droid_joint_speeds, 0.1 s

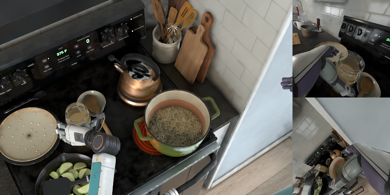R joints 68 36 -22 117 -95 80 -81, 466 -36 413, -17 94 -29, 95 8 -30, 93, tips 15 -10 122, 21 103 119, 4 105 123, -13 105 119, -28 101 98. L joints -10 65 22 102 18 -68 123, 487 658 130, 77 12 -63, 15 -99 0, 93, tips 15 20 117, 21 -116 111, 4 -117 115, -13 -117 113, -28 -112 91. Torso joints 435. Camera -181 404 1330, 55 0 -84, 4 -100 2

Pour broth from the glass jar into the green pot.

[-0.01, -0.01, -0.01, -0.04, 0.00, -0.01, -0.03, 0.00, 0.000, 0.000, 0.000, 0.000, 0.000, 0.000, 0.000, 0.000, 0.000, 0.000, 0.000, 0.000, 0.000, 0.000, 0.000, 0.41, 0.05, -0.51, -0.29, -0.06, 0.15, 0.08, 0.00, 0.000, 0.000, 0.000, 0.000, 0.021, 0.013, 0.000, 0.000, 0.000, 0.000, 0.030, 0.020, 0.001, 0.021, 0.030, 0.000]
